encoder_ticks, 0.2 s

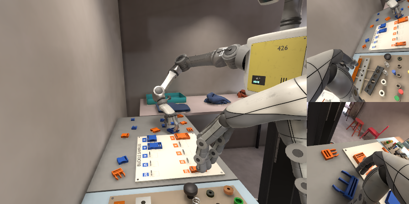R joints 41 84 -80 98 -49 52 70, 414 -370 836, 0 0 -100, -24 97 0, 77, tips 11 3 134, 25 97 135, 7 97 136, -11 44 71. L joints 59 85 -54 111 109 -55 -24, 602 342 1066, 0 0 -100, -50 86 0, 104, tips 9 10 133, 25 -112 135, 6 -113 135, -11 -113 131. Torso joints 751. Base. Camera 789 488 1224, -29 -93 -23, -95 30 -4
2518,3009,1136,3160,1490,2644,2846,77,11,3,134,25,97,135,7,97,136,-11,44,71,2724,3012,1438,3310,3293,1417,1777,104,9,10,133,25,-112,135,6,-113,135,-11,-113,131,751,0,0,2048

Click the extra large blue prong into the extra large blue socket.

2509,2997,1134,3149,1488,2637,2838,69,12,7,134,25,91,135,7,93,136,-11,43,71,2724,3012,1438,3310,3293,1417,1777,104,9,10,133,25,-112,135,6,-113,135,-11,-113,131,751,0,0,2048
